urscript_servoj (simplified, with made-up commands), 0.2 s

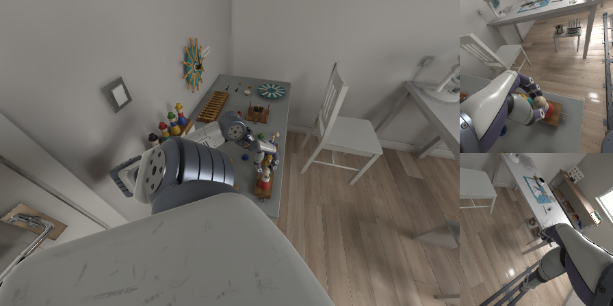R joints 110 4 -83 69 -108 90 -116, 622 67 1240, 0 0 -100, 100 0 0, 96, tips 15 -12 123, 21 106 124, 4 106 125, -13 107 122, -28 104 102. L joints -41 36 45 135 66 -71 12, 323 383 927, 2 -29 -96, -100 -8 0, 23, tips 15 -28 124, 24 -66 125, 7 -66 125, -10 -42 57, -22 -41 51. Torso joints 726. Base. Head 71 48. Camera 77 75 1435, 22 63 -75, 94 -33 0
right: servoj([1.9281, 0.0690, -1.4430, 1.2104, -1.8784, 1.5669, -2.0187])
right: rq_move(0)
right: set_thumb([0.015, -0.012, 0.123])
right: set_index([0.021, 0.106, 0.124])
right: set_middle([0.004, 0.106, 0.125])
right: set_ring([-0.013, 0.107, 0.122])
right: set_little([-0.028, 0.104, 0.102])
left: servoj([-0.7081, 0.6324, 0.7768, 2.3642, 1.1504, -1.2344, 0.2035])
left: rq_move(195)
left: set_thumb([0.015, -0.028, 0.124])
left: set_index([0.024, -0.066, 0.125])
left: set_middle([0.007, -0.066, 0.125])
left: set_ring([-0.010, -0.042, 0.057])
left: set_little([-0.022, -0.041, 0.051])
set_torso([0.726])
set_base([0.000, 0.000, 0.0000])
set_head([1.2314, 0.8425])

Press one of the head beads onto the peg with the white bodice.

right: servoj([1.9289, 0.0692, -1.4420, 1.2104, -1.8772, 1.5677, -2.0188])
left: servoj([-0.6682, 0.6557, 0.7436, 2.3258, 1.1609, -1.2296, 0.1782])
left: rq_move(235)
left: set_thumb([0.016, -0.043, 0.120])
left: set_index([0.023, -0.058, 0.123])
left: set_middle([0.006, -0.057, 0.122])
left: set_ring([-0.010, -0.042, 0.056])
left: set_little([-0.021, -0.041, 0.051])
